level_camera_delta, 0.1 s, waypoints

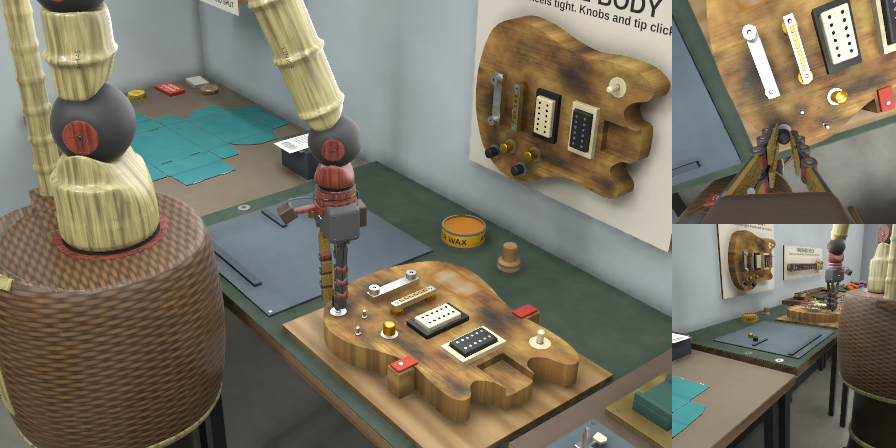R -14 779 1198, -1 100 0, 31 0 -95, 18. Base. Camera 1695, -1 47 88, 100 2 0

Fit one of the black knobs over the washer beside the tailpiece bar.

R500508499500500500483 B500500500
